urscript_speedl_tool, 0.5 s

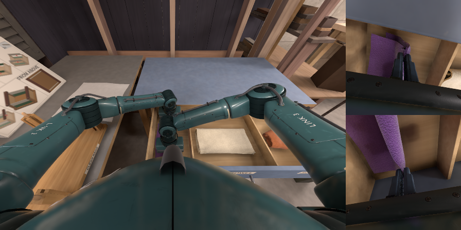R -7 544 199, 6 99 -16, 100 -6 1, 4. L -12 545 412, 3 99 16, 100 -3 -2, 5. Base. Head 0 50. Camera 1241, 0 77 64, 100 0 0

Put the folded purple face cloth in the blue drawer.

speedl(in_tool([0.008, 0.068, 0.082, 0.23, 0.00, 0.01]), a=5) # right
rq_move(255) # right
speedl(in_tool([-0.012, 0.073, 0.078, 0.23, -0.01, 0.01]), a=5) # left
rq_move(255) # left
set_base([0.000, 0.000, 0.000])
set_head([0.00, 0.00])
